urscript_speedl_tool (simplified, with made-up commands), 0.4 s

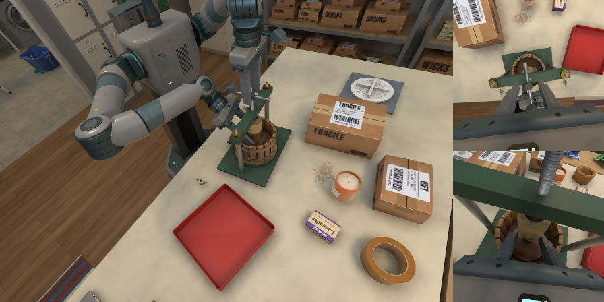R 7 641 562, 60 77 -22, -35 0 -94, 57. L 14 447 559, 0 100 0, -48 0 -88, 51. Base. Camera 731, -11 78 61, 99 14 0

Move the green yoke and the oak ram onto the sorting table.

right: speedl(in_tool([0.000, -0.001, 0.026, 0.00, 0.00, 0.00]), a=5)
right: rq_move(142)
left: speedl(in_tool([-0.001, 0.001, 0.027, 0.00, 0.00, 0.00]), a=5)
left: rq_move(154)
set_base([0.000, 0.000, 0.000])
